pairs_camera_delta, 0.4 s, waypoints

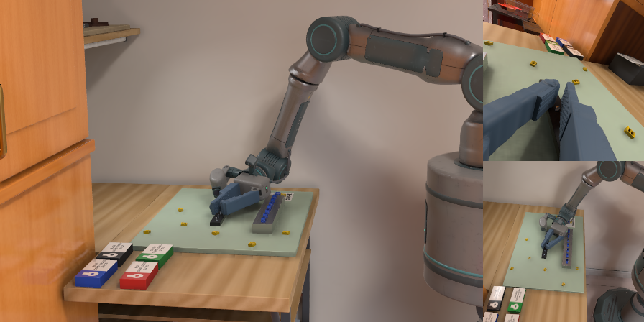R -57 109 1892, -55 39 -74, -83 -15 54, 8. Base. Camera 536, -1 -98 -21

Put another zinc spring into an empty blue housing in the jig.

position x=+1 y=+1 z=+0 grip=+3 | base forward=+0 left=+0 turn_left=+0.0
